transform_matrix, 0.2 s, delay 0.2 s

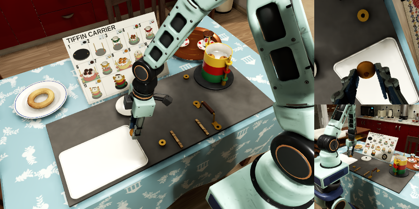R 429 221 124, 6 21 -97, -98 22 -2, 35. Base. Camera -45 368 829, 58 -29 -76, -47 -88 -2
matrix: -0.210 -0.976 0.064 0.429 -0.952 0.219 0.215 0.221 -0.223 -0.016 -0.975 0.124; gripper: 0.035
base: 0.000 0.000 0.000

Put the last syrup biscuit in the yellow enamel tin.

matrix: -0.572 -0.808 0.142 0.468 -0.789 0.589 0.177 0.126 -0.226 -0.010 -0.974 0.167; gripper: 0.032
